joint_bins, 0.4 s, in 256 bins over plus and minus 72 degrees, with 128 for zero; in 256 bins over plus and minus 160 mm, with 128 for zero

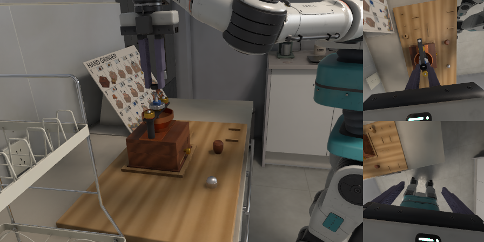R joints 128 13 -85 99 -51 96 -90, 305 7 347, 0 0 -100, 0 -100 0, 128. L joints 94 73 -71 88 90 -113 126, 428 482 238, 0 0 -100, -93 -36 0, 22. Torso joints 394. Base. Camera -36 998 415, 56 -74 -38, -81 -58 -5

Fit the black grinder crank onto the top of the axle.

128 128 128 128 128 128 128 255 125 130 127 130 128 132 128 0 128 128 128 128
